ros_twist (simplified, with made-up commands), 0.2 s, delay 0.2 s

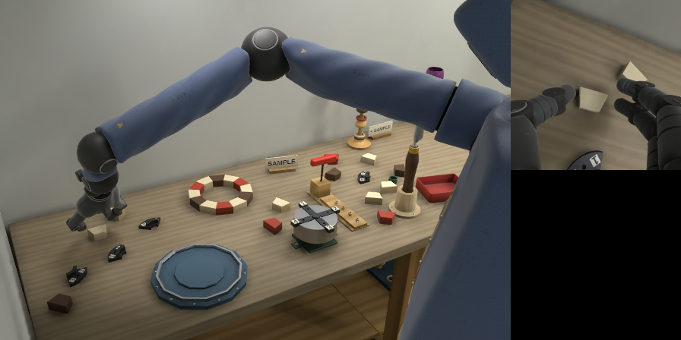R 1012 88 883, 53 -30 -79, -30 -94 15, 54, tips 0 -39 177, 15 37 178, -15 37 178. Base. Camera 5 887 1717, 46 -74 -49, -85 -53 0

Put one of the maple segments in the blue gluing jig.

twist: {linear: {x: 0.001, y: 0.001, z: -0.049}, angular: {x: 0.00, y: 0.00, z: 0.00}}
gripper: {position: 0.038}
thumb: {thumb_x: 0.000, thumb_y: 0.040, thumb_z: 0.004}
index: {index_x: 0.000, index_y: -0.041, index_z: 0.004}
middle: {middle_x: 0.000, middle_y: -0.041, middle_z: 0.004}
cmd_vel: {linear: {x: 0.000, y: 0.000}, angular: {z: 0.00}}
